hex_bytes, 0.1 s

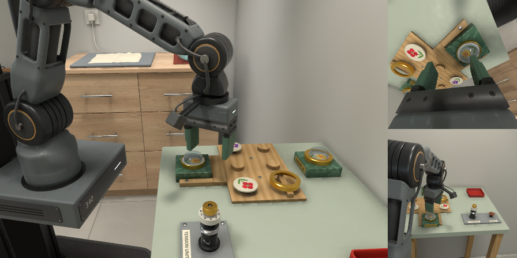R 32 283 519, 1 100 1, -88 0 47, 69. Base. Camera 356, 0 42 91, 100 0 0

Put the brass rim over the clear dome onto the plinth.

7D86D9807800800800445800800800
